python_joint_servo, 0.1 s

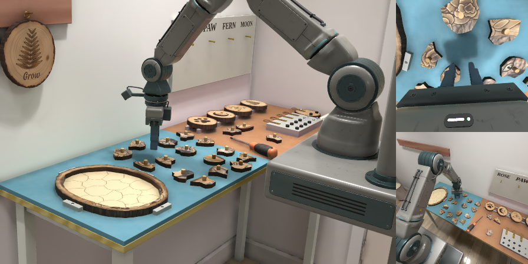R joints -6 50 0 94 0 36 -27, 607 57 829, -1 0 -100, 54 -84 0, 28. Torso joints 544. Base. Camera -277 1208 1331, 51 -80 -30, -83 -55 6
arm.servo_j([-0.100, 0.864, 0.003, 1.646, 0.001, 0.636, -0.470])
arm.gripper.move(0.028)
torso.move(0.544)
base.move(0.000, 0.000, 0.000)

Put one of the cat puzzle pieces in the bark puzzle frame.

arm.servo_j([-0.114, 0.819, 0.003, 1.751, 0.001, 0.577, -0.457])
